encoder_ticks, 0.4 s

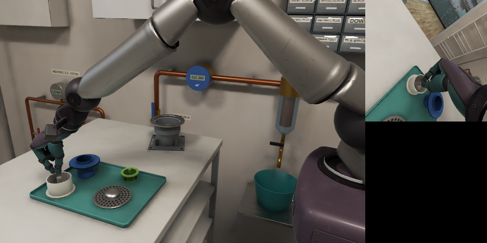R joints -22 54 -10 71 5 18 -9, 716 186 80, 4 -16 -99, 93 36 -2, 0, tips 15 41 125, 17 54 126, 6 44 74, -10 40 66, -21 39 59. Torso joints 730. Camera 127 579 452, 45 -82 -35, -87 -49 2
1793,2664,1936,2861,2101,2254,1948,0,15,41,125,17,54,126,6,44,74,-10,40,66,-21,39,59,730

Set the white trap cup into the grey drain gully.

1795,2667,1935,2858,2102,2255,1949,0,17,52,120,18,43,121,6,44,72,-10,40,64,-20,39,57,730
